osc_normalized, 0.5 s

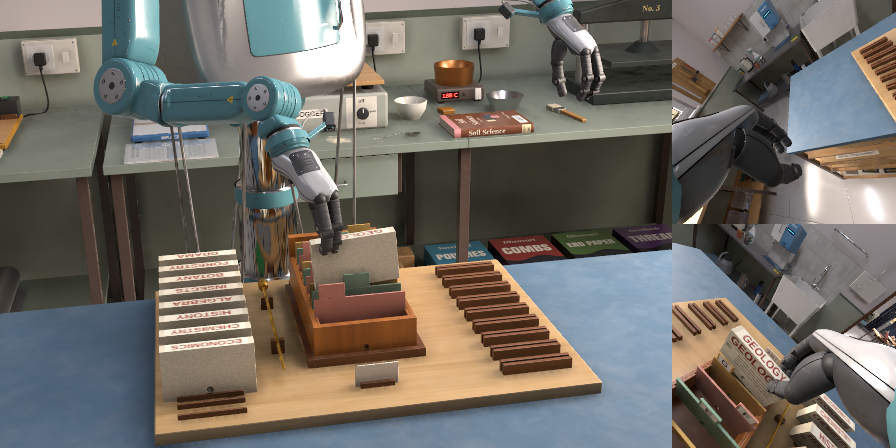R 485 -226 173, 8 10 -99, 95 -30 5, 13, tips 19 34 124, 19 63 125, 4 60 125. L 423 401 281, 0 0 -100, -100 0 0, 29, tips 15 -25 124, 21 -69 125, 4 -69 125. Base. Camera 1504 -1012 690, -73 58 -36, 63 78 -3

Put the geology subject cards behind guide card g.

[0.000, 0.000, -0.094, 0.000, 0.000, 0.000, 0.99, 0.000, 0.000, 0.000, 0.000, 0.000, 0.000, 0.000, 0.000, 0.000, 0.000, 0.000, 0.000, 0.000, 0.000, 0.000, 0.39, 0.000, 0.000, 0.000, 0.000, 0.000, 0.000, 0.000, 0.000, 0.000, 0.000, 0.000, 0.000]
